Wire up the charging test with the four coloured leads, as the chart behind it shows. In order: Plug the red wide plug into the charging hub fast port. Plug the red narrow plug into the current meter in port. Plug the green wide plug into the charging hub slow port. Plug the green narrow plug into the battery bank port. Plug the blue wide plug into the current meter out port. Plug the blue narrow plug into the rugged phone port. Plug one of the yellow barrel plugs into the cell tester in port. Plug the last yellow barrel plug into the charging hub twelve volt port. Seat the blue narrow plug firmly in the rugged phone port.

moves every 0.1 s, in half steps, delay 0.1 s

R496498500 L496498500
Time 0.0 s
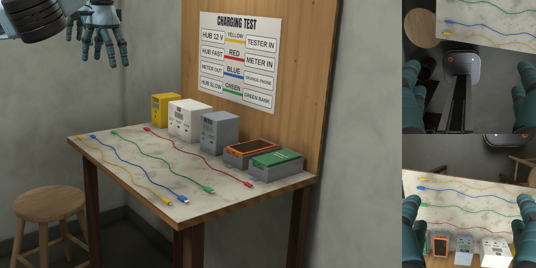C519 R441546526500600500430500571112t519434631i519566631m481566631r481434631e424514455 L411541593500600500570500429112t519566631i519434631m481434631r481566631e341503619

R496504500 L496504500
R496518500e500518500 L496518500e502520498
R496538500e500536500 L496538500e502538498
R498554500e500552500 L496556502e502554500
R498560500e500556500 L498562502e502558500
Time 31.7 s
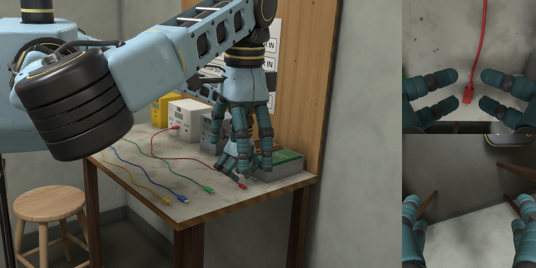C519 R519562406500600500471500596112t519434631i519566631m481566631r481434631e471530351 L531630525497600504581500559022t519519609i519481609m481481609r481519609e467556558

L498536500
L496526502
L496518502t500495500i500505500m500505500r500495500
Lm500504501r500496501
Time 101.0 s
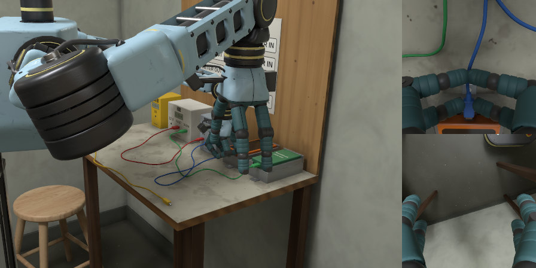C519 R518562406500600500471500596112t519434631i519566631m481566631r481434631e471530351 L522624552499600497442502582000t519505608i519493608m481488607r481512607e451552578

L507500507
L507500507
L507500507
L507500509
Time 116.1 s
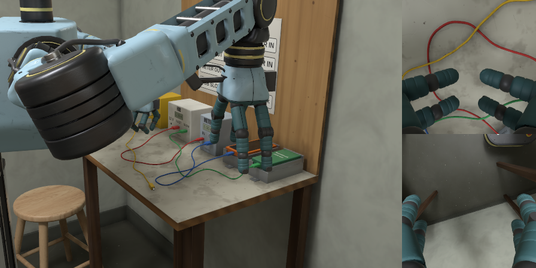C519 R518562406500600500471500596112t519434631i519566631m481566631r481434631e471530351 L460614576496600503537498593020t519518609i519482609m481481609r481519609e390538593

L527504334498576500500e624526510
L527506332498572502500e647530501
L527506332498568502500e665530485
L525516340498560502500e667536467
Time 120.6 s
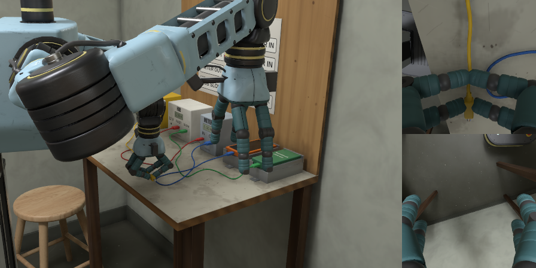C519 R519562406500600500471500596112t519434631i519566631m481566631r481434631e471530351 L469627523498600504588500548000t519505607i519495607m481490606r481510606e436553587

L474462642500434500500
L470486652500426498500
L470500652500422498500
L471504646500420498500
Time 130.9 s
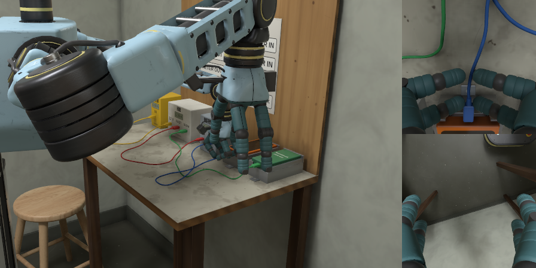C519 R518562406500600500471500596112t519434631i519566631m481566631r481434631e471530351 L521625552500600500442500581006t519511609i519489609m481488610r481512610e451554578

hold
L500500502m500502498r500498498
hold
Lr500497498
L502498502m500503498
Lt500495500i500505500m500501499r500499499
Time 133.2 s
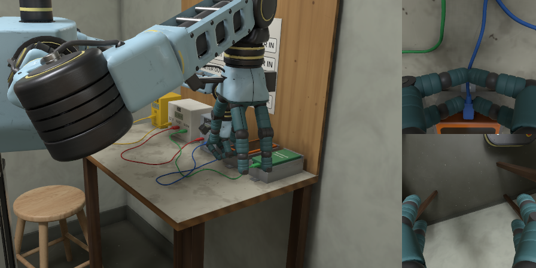C519 R518562406500600500471500596112t519434631i519566631m481566631r481434631e471530351 L522625553500600500441500581000t519505610i519494611m481488609r481511608e452554577

hold
L505502509
hold
hold
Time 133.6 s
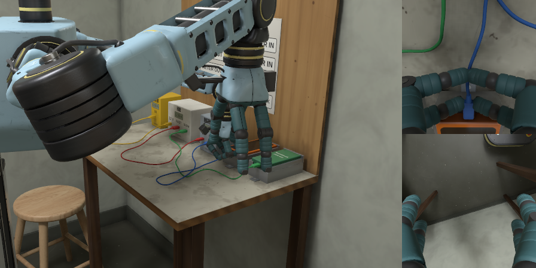C519 R518562406500600500471500596112t519434631i519566631m481566631r481434631e471530351 L523625553500600500441500581000t519505610i519494611m481488609r481511608e452554577

hold
L505500509t500488488i500519481m500518485r500483486
Lt500487488m500518484r500482485
L507500511i500520480
Lm500518484
L509500511
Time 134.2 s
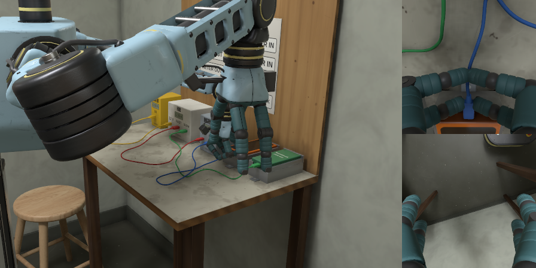C519 R518562406500600500471500596112t519434631i519566631m481566631r481434631e471530351 L523625553500600500441500581000t519505610i519494611m481489609r481511608e452554576

hold
hold
L509502511
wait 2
L505500509
L502500504
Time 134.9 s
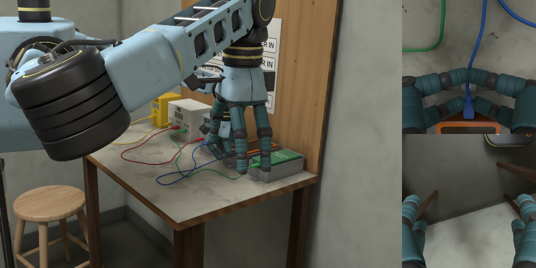C519 R518562406500600500471500596112t519434631i519566631m481566631r481434631e471530351 L523625553500600501441500581000t519505610i519494611m481489609r481511608e452554576

L500500502
L500500502i500519481m500518485
L500500502t500493492i500512487m500512490r500488490
Lt500506497i500498495m500501497r500500497
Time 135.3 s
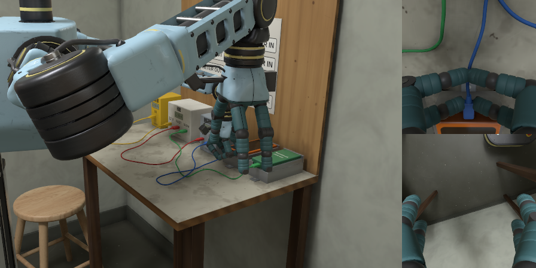C519 R518562406500600500471500596112t519434631i519566631m481566631r481434631e471530351 L523625553500600500441500581000t519505610i519494611m481489609r481511608e452554577

Lt500513499i500487498m500492500r500509500
Lt500515501i500484500m500490501r500510501
Lm500490501r500510502
Li500493501m500495501r500505501
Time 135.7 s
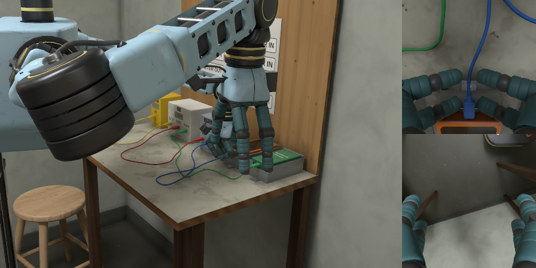C519 R519562406500600500471500596112t519434631i519566631m481566631r481434631e471530351 L523625553500600500441500581018t519517609i519483609m481482609r481519608e452554577

Lt500502500r500501500
L496496500
L490484497
L483464490m500501500
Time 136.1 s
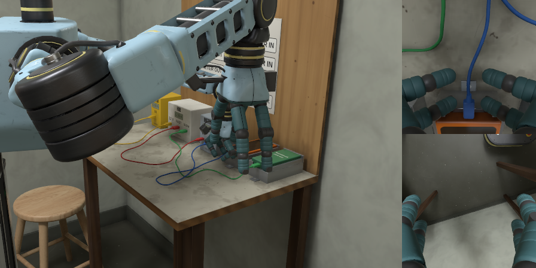C519 R518562406500600500471500596112t519434631i519566631m481566631r481434631e471530351 L523625553500600500441500581025t519521609i519479609m481479609r481521609e452554577

L468434478e481468524
L452406466t500505501i500495501m500496501r500505501
L431388452t500511507i500489507m500489507r500511507
L414382442t500511506m500489506
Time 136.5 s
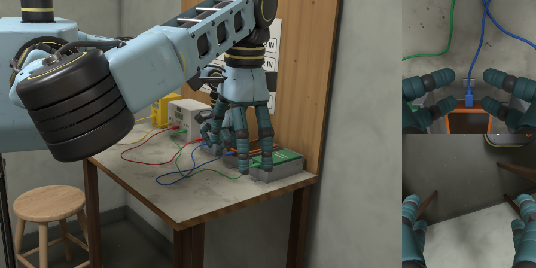C519 R519562406500600500471500596112t519434631i519566631m481566631r481434631e471530351 L518614549500600500441500581029t519523610i519477610m481478610r481523609e449550580

L407388435i500492505
L411398437
L425420449
L446442464
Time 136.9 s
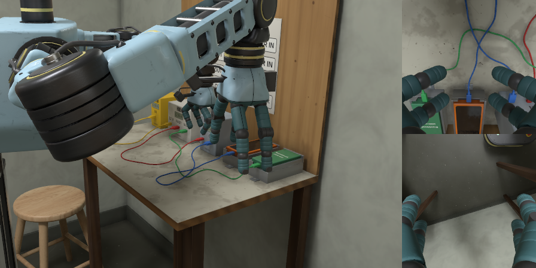C519 R518562406500600500471500596112t519434631i519566631m481566631r481434631e471530351 L504596539501600500441500581047t519532615i519468616m481468615r481532616e443544585

L466466478
L483484490
hold
hold
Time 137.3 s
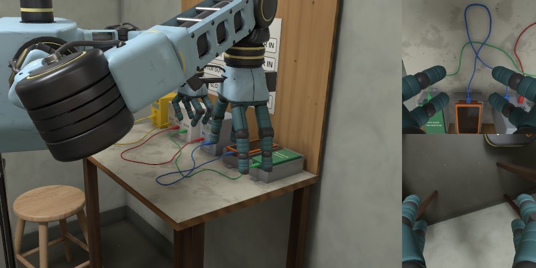C519 R519562406500600500471500596112t519434631i519566631m481566631r481434631e471530351 L499591535500600500441500581048t519532615i519468616m481468615r481532616e442541586

hold
hold
hold
hold
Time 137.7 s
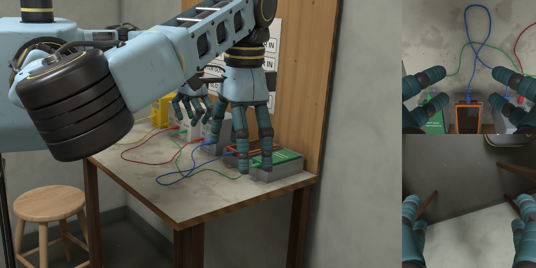C519 R519562406500600500471500596112t519434631i519566631m481566631r481434631e471530351 L498591535500600500441500581048t519532615i519468616m481468615r481532616e442541586

hold
hold
hold
hold
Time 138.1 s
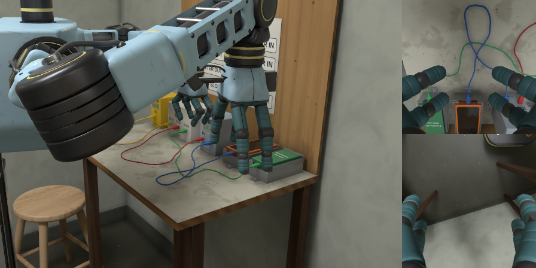C519 R519562406500600500471500596112t519434631i519566631m481566631r481434631e471530351 L498591535500600500441500581048t519532615i519468616m481468615r481532616e442541586

done
